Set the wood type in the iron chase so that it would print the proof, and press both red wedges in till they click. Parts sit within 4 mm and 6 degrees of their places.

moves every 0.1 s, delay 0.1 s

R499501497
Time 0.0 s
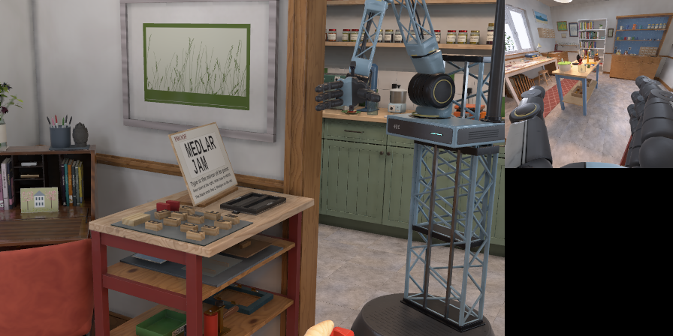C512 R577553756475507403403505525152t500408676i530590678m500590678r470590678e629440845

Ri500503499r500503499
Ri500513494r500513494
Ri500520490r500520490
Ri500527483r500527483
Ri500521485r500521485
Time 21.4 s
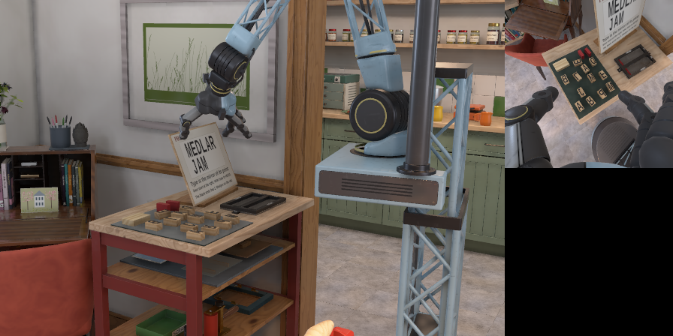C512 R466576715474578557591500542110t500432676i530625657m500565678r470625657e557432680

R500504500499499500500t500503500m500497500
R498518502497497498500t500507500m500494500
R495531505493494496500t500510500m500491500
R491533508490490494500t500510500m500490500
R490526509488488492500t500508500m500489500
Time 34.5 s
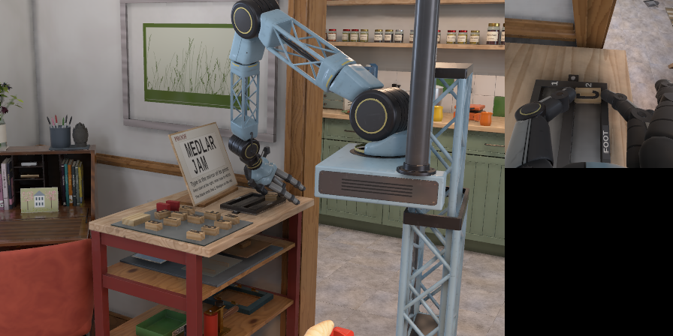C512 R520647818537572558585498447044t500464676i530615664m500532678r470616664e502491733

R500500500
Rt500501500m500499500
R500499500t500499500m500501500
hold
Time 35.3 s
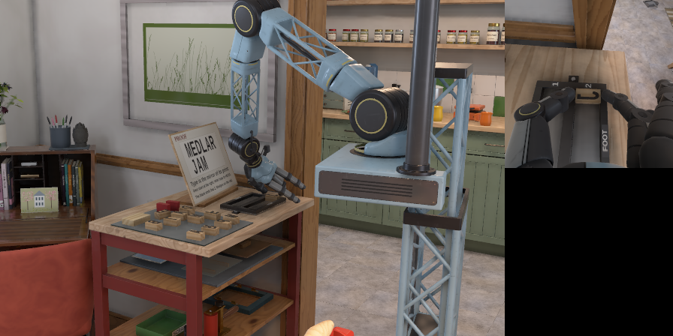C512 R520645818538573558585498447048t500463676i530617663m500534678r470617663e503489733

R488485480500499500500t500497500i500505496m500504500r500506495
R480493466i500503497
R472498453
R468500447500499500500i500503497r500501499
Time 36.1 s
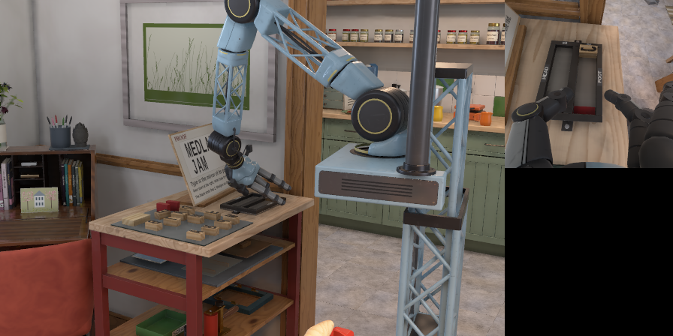C512 R502640786536572559586498449056t500460676i530625657m500539678r470624657e498480715

R467501442500499500500
R467500443500499500500
R467501444
R467501444499499500500
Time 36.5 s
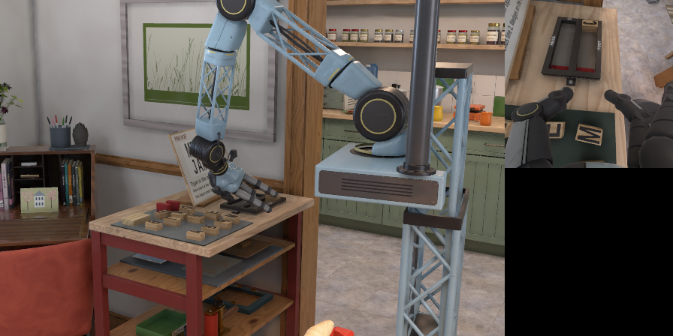C512 R489640762535572560587498451056t500460676i530625657m500539678r470624657e492480702

R467500444
R468500444500499500500
R468500444
R467501444500499500500
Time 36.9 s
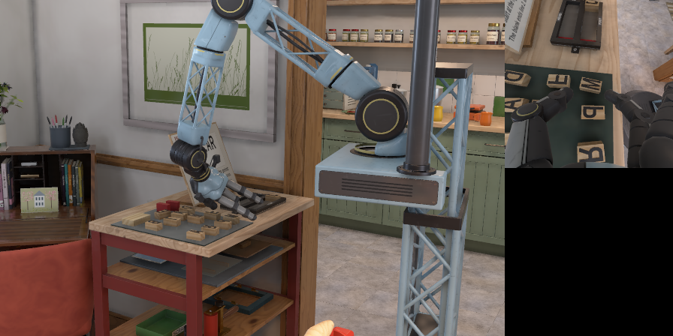C512 R477640739534572560588498452056t500460676i530625657m500539678r470624657e488480692

R467501444499499500500
R469501444
R471502448500499500500
R474504456500499500500
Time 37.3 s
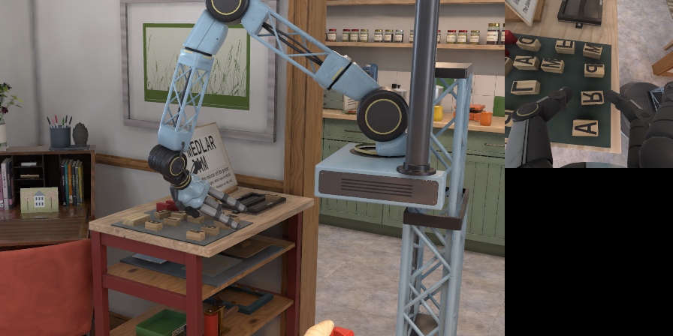C512 R464640717534572560588498453056t500460676i530625657m500539678r470624657e484483681

R482505470
R491503484
R497501495
hold
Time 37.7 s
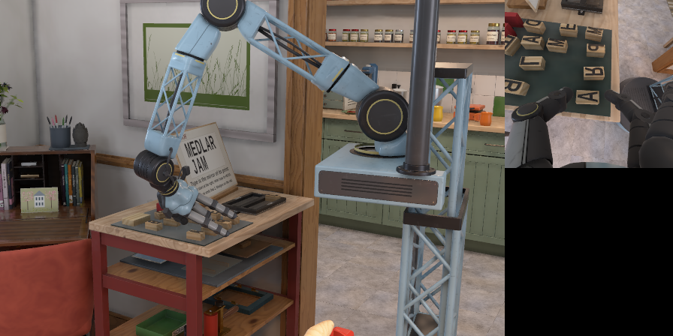C512 R458642706533572561589498454056t500460676i530625657m500539678r470624657e481486675

hold
hold
R501500500
R501502501
R500506502
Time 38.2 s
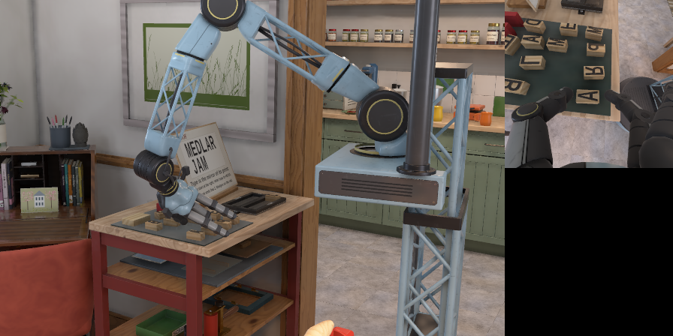C512 R458642706533572561589498454056t500460676i530625657m500539678r470624657e481486675

R500510503
R500512502e494509496
R501512502
R500510500
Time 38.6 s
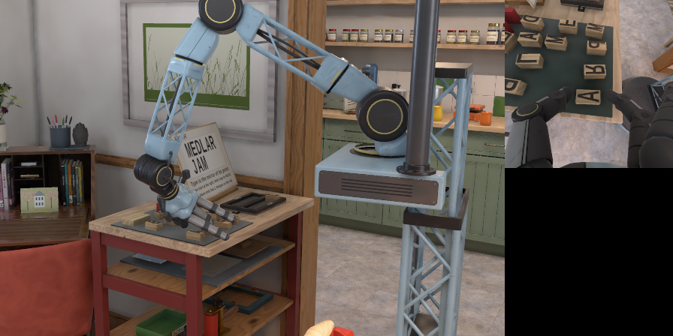C512 R458645707533572561589498454056t500460676i530625657m500539678r470624657e479489675

R500508501t500504500m500496500
R500505500t500505500m500495500
R501503500t500505500m500495500
Rt500505500m500495500
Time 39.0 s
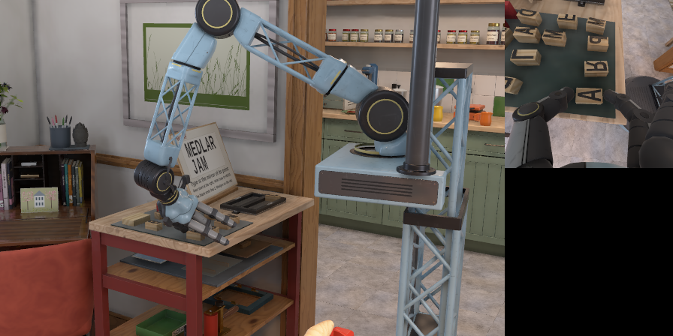C512 R458649707533572561589498454051t500462676i530625657m500536678r470624657e478492674

Rt500501500m500499500
Rt500502499i500497503m500497499r500497503
Ri500494505r500495505
Rm500496499r500494505
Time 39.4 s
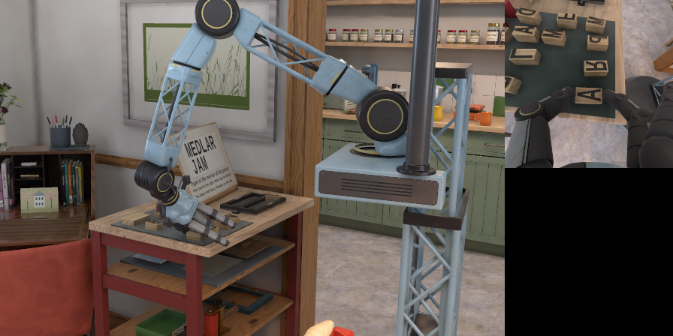C512 R458649707533572561589498454047t500464676i530624658m500534678r470623658e478492674

Ri500496503r500498502
Ri500496503
hold
R499499500
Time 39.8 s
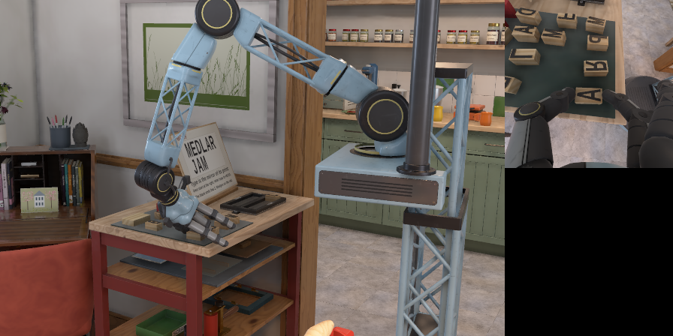C512 R458649707533572561589498454047t500464675i530617663m500534678r470619662e478492674

hold
Rr500499500
hold
hold
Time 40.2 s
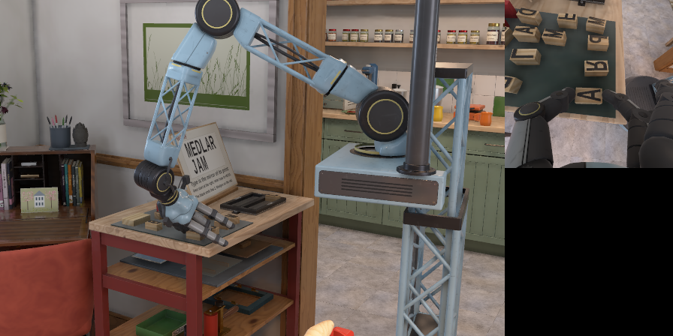C512 R458649707533572561589498454047t500464675i530616664m500534678r470617663e478492674

R500495500
R501490501
R502481504
R506477509
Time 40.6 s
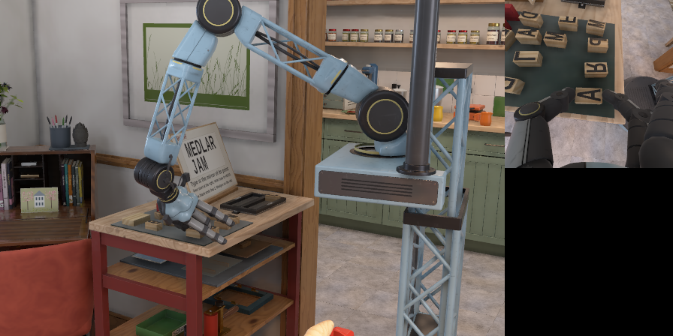C512 R458646707533572561589498454047t500464675i530616664m500534678r470613666e478490674

R512479523
R521488537
R528495550500501500500
R532499555500502500500
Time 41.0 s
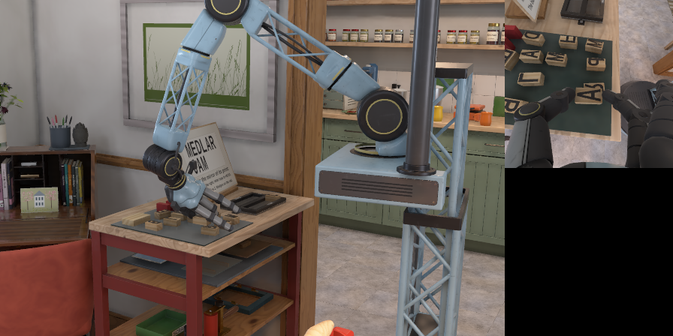C512 R463640717533572561589498454047t500464675i530616664m500534678r470613666e484483678

R533499558
R533500559500501500500
R533500558500501500500
R534499558
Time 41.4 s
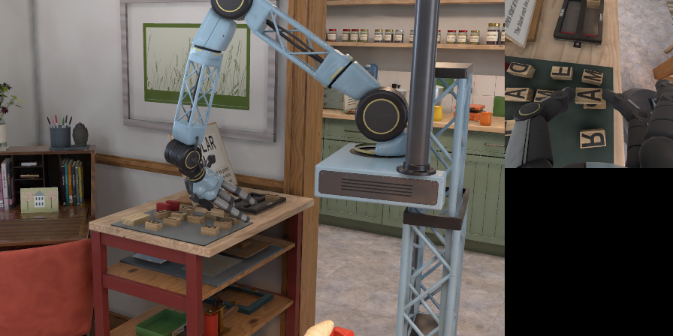C512 R476640741534573560588498452047t500464675i530616664m500534678r470613666e488480690

R533499558500501500500
R533499558500501500500
R533499558500502500500
R533499558e510502526
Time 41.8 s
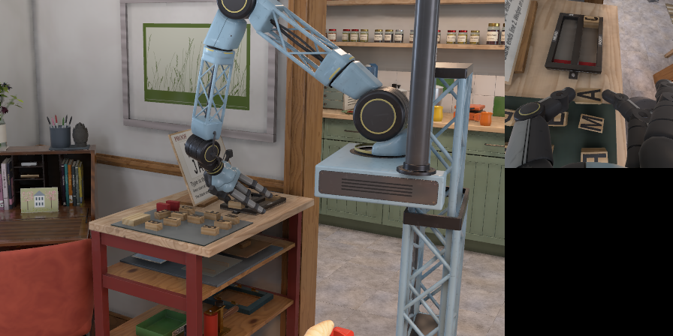C512 R489640764535573559587498451047t500464675i530616664m500534678r470613666e493479702

R533499558501501500500
R533500558501501500500
R533500558
R533500558500501500500
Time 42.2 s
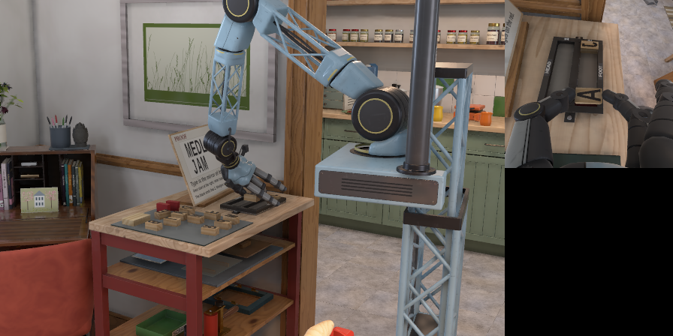C512 R502639788537572558586498449047t500464675i530616664m500534678r470613666e497480713

R530501553
R526503546501501500500
R518504531
R510504517
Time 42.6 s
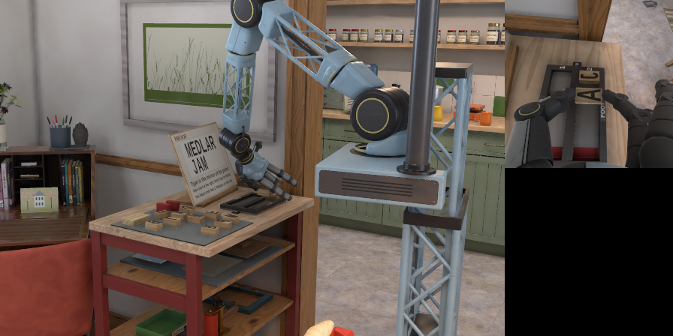C512 R513640809538572558585498447047t500464675i530616664m500534678r470613666e502483725

R503502506
hold
hold
hold
hold
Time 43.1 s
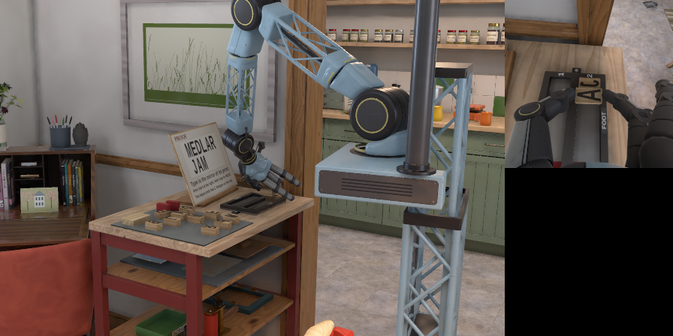C512 R515641812537572558585498448047t500464675i530616664m500534678r470613666e502485728

R501503500499501499500
R502506500498501497500
R502509501498501497500
R500509501498500498500
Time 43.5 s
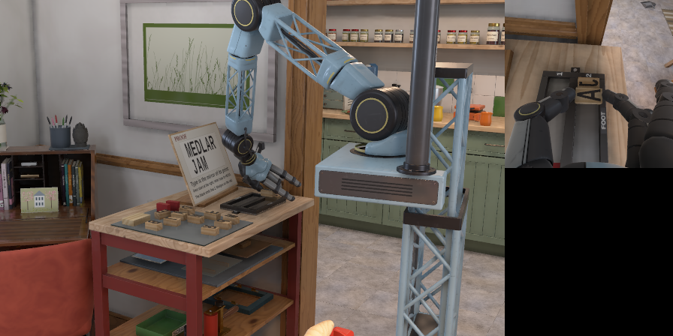C512 R515642812539572557585496447047t500464675i530616664m500534678r470613666e502486729

R499508500
R500506500
R500504500
hold
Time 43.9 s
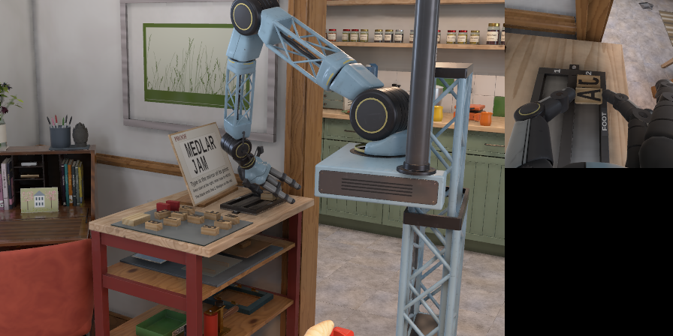C512 R515646812541572556585493447047t500464675i530616664m500534678r470613666e502489731

R499501500
R499501501501500501500
R500502501
R502502502501500502500
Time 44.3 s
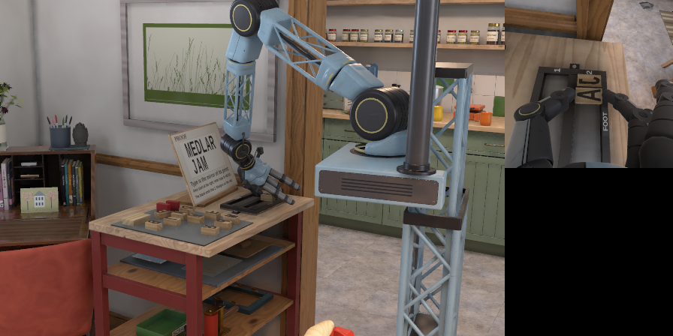C512 R515646812540572556585494447047t500464675i530616664m500534678r470613666e501489731

R503502501501500503500
R503501501502500503500
hold
hold
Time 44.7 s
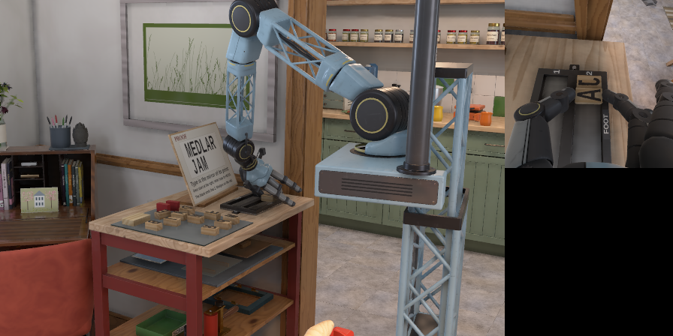C512 R516647813538573557585498447047t500464675i530616664m500534678r470613666e501490731

hold
Rm500497499r500505496
R500499500t500501500m500499500r500502499
Rt500499500m500501500r500501500
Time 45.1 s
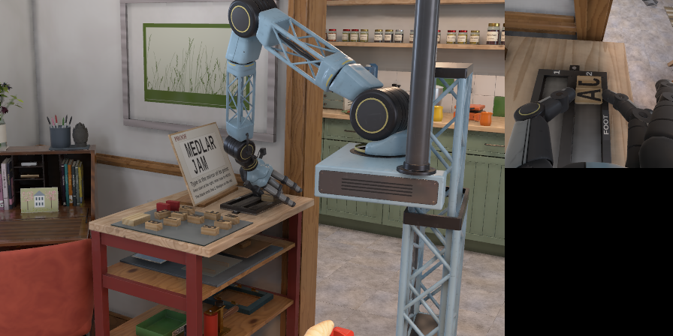C512 R516647813538572558585498447047t500464675i530616664m500534678r470613666e500490730

R500498500
R500496500t500499500m500501500r500499501
R500491499t500498500m500501500
R498485496498500501500m500501500
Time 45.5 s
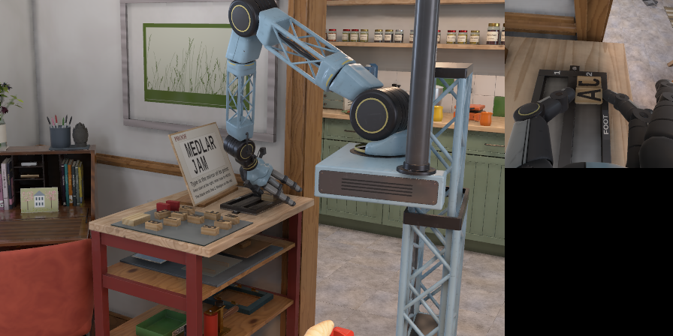C512 R516646813538572558585498447049t500463675i530616664m500536678r470613667e501489730

R494481489496501502500i500504497m500502500r500506495
R486485474492502505500t500498500i500506495r500508493
R478493458488503508500i500507495r500509493
R472497447485504511500i500505496r500507494
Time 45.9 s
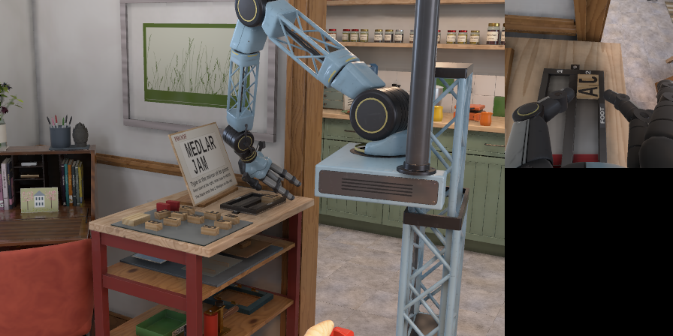C512 R513640808536576553584498446052t500461675i530619662m500537678r470617663e506481729

R469499442482504512500
R469499440481504513500i500501499
R468499440481504513500r500501499
R468500439481504514500
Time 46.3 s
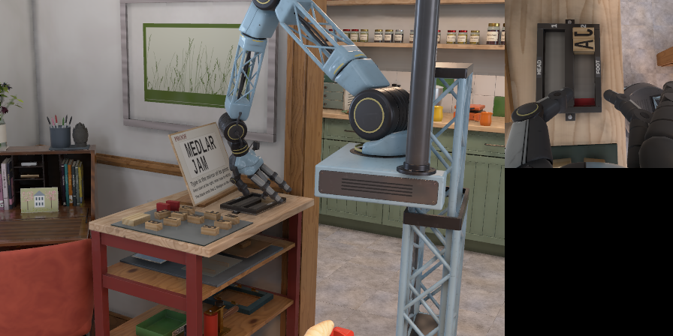C512 R502640785526591533582498442053t500460675i530624658m500537678r470624658e518471731

R468500440482503514500
R471501444483503514500
R473502450484503512500
R481504464488502509500
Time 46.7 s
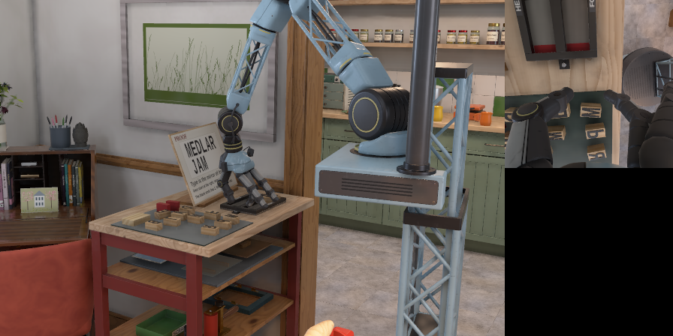C512 R489640760510599511579499439054t500460675i530624657m500537678r470624657e530467736

R489504479492501506500
R496503491496501503500
hold
hold
